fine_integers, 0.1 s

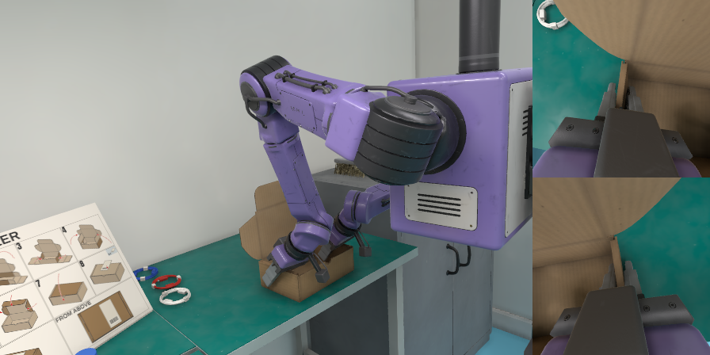R 491 -119 28, 62 -9 -78, -5 -100 7, 16. L 498 93 36, 66 5 -75, -4 -99 -11, 22. Base. Camera -207 752 504, 71 -67 -21, -70 -71 -9
49095,-11867,2823,28829,-316,10109,1563,49816,9328,3580,-28581,1225,-10662,2162,0,0,0

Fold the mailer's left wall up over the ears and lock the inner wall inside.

49166,-11896,2704,28684,-274,10146,1228,49936,9379,3476,-28559,1194,-10676,1661,-2,0,-7
